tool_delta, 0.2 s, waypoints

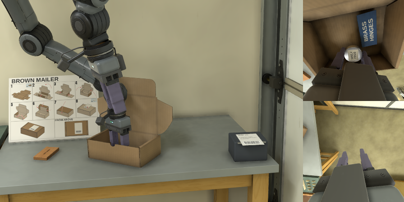R -94 294 1080, 23 97 9, 37 0 -93, 40. L -135 606 1623, 3 100 3, 65 0 -76, 52. Base. Camera 1471, -1 26 97, 100 3 0

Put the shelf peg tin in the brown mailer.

R500500500500501500500 L499500523499501500492 B500500500
